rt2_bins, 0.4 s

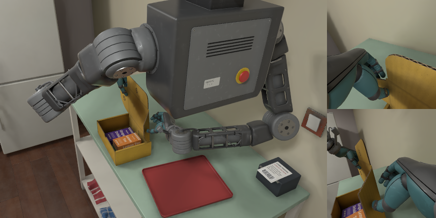R 254 34 177, 73 36 -58, 63 -69 36, 43, tips 15 17 124, 21 76 126, 4 76 125, -13 77 122. L 525 28 198, -25 -37 -90, -81 58 -2, 26, tips 14 -25 125, 21 -66 125, 4 -66 125, -12 -68 122. Base. Camera -599 487 865, 73 -43 -53, -48 -87 5

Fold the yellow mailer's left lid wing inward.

0 128 128 128 128 128 128 139 128 128 128 128 128 128 128 128 128 128 128 128 128 133 127 123 127 183 211 128 127 128 128 134 128 128 134 128 128 128 128 128 128 128
